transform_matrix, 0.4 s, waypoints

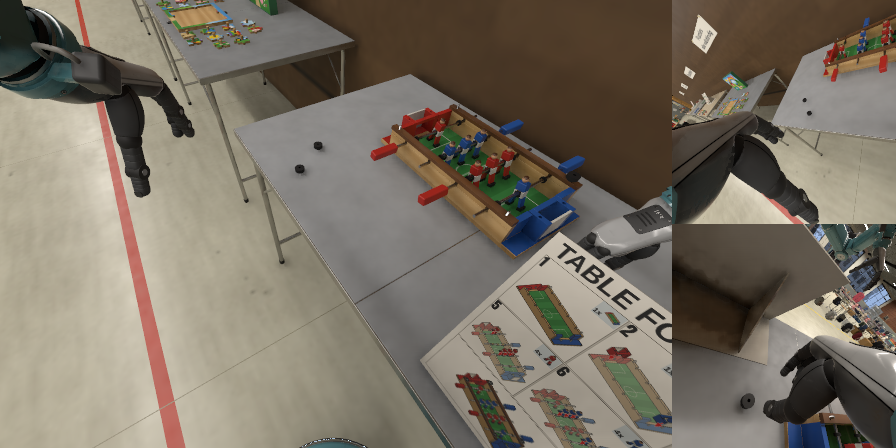R 450 -385 121, 1 0 -100, -13 99 0, 27, tips 15 18 124, 15 76 125, 6 43 74. L 447 244 319, -3 0 -100, -100 0 3, 96, tips 15 12 123, 21 -106 124, 4 -106 125. Base. Camera 160 6 556, 63 5 -77, 8 -100 0
right matrix: -0.991 -0.130 0.007 0.450 -0.131 0.991 -0.001 -0.385 -0.007 -0.002 -1.000 0.121; gripper: 0.027; thumb: 0.015 0.018 0.124; index: 0.015 0.076 0.125; middle: 0.006 0.043 0.074
left matrix: 0.000 -1.000 -0.025 0.447 -1.000 0.000 0.000 0.244 0.000 0.025 -1.000 0.319; gripper: 0.096; thumb: 0.015 0.012 0.123; index: 0.021 -0.106 0.124; middle: 0.004 -0.106 0.125
base: 0.000 0.000 0.000

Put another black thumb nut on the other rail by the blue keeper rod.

right matrix: -0.991 -0.132 0.004 0.450 -0.132 0.991 0.002 -0.384 -0.004 0.001 -1.000 0.015
left matrix: 0.000 -1.000 -0.025 0.448 -1.000 0.000 0.000 0.244 0.000 0.025 -1.000 0.319
